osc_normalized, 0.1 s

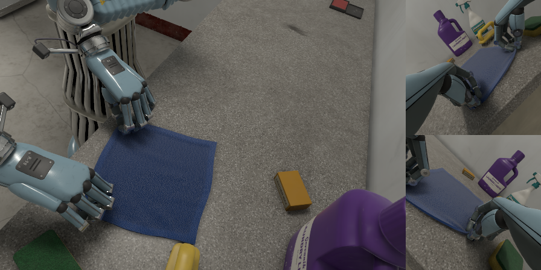R 378 -516 19, 0 0 -100, 97 23 0, 0, tips 16 79 126, 25 94 127, 7 95 127, -11 90 122, -28 93 106. L 332 -328 20, -2 -9 -100, -97 23 0, 0, tips 16 -76 126, 26 -90 127, 7 -92 128, -11 -90 122, -28 -93 106. Camera 595 -658 518, -15 61 -78, 90 40 15

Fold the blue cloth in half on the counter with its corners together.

[-0.043, 0.025, 0.000, 0.000, 0.000, 0.000, 1.00, 0.000, 0.000, 0.000, 0.000, 0.000, 0.000, 0.000, 0.000, 0.000, 0.000, 0.000, 0.000, 0.000, 0.000, 0.000, -0.043, 0.024, 0.002, 0.000, 0.000, 0.000, 1.00, 0.000, 0.034, 0.007, 0.000, 0.000, 0.000, 0.000, 0.000, 0.000, 0.000, 0.000, 0.000, 0.000, 0.000, 0.000]
